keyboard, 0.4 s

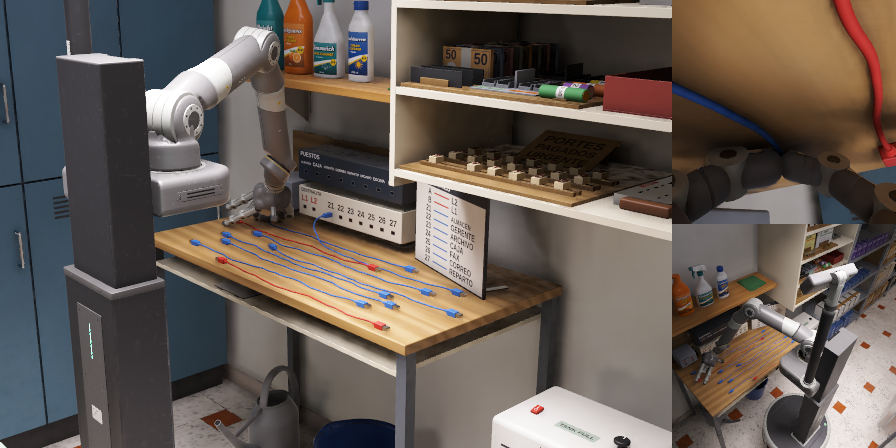R -213 735 2625, -18 76 62, -98 -12 -14, 0, tips 0 -13 158, 30 125 157, 0 7 161, -30 122 159. Camera 1544, 0 27 96, 100 0 0

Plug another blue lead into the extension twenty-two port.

> thumb 0 3 -3 index 0 -2 2 middle 0 -7 -5 ring 0 -4 4
